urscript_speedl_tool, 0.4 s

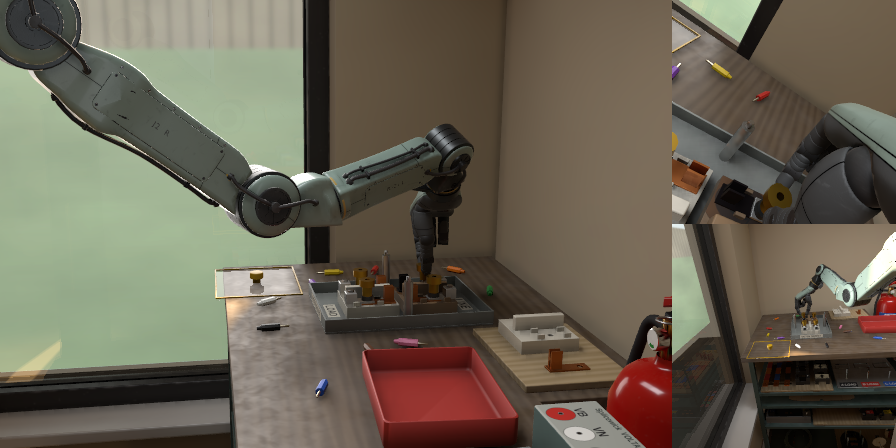R 168 420 1495, 1 100 -1, -2 1 100, 9, tips 19 36 148, 21 76 150, 9 53 76, -14 51 67. Base. Camera 500, 0 22 97, 100 0 0

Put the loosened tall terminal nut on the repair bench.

speedl(in_tool([0.001, 0.001, 0.000, 0.00, -0.01, -0.83]), a=5)
rq_move(255)
set_thumb([0.003, 0.003, 0.000])
set_index([0.000, 0.000, 0.000])
set_middle([0.000, 0.000, 0.000])
set_ring([0.000, 0.000, 0.000])
set_base([0.000, 0.000, 0.000])
